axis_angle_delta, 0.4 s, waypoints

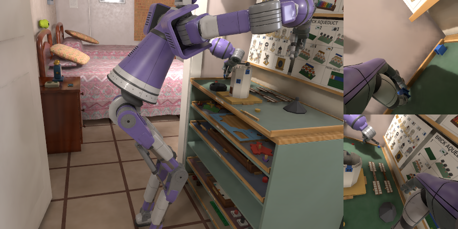R 530 -250 1084, 0 0 -100, 70 71 0, 96, tips 15 -10 124, 23 105 125, 7 105 126, -10 40 66. L 576 407 848, -12 33 -94, -29 -91 -29, 11, tips 15 -33 125, 24 -58 126, 7 -59 126, -10 -41 61. Base. Camera -337 -1264 1235, 29 89 -35, 96 -29 5

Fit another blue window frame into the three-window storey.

right position: 0.0 0.0 0.0; rotation: -0.08 0.83 0.55 0.1; thumb: 0.0 0.0 0.0; index: 0.1 0.1 0.0; middle: 0.0 0.0 0.0; ring: 0.0 0.0 0.0
left position: 0.6 -8.0 4.9; rotation: 0.70 0.04 -0.71 6.5; gripper: 0.0; thumb: 0.1 -1.2 -0.4; index: -0.1 0.5 -0.2; middle: -0.1 0.5 -0.2; ring: 0.0 0.0 -0.3
base: 0.0 0.0 0.0
